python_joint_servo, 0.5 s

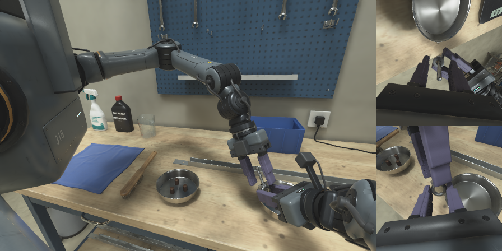R joints 87 52 -111 93 -22 40 -133, 517 -133 108, -3 86 -51, 99 9 10, 31. L joints 97 14 -105 92 -45 3 22, 511 -108 135, 14 -50 -85, 48 -72 50, 40. Torso joints 469. Base. Camera 232 -416 452, 26 89 -38, 95 -30 -5
right.servo_j([1.510, 0.914, -1.941, 1.616, -0.384, 0.704, -2.319])
right.gripper.move(0.031)
left.servo_j([1.687, 0.238, -1.834, 1.613, -0.783, 0.048, 0.390])
left.gripper.move(0.040)
torso.move(0.469)
base.move(0.000, 0.000, 0.000)

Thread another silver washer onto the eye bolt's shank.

right.gripper.move(0.001)
left.servo_j([1.757, 0.327, -1.785, 1.714, -0.847, 0.087, 0.424])
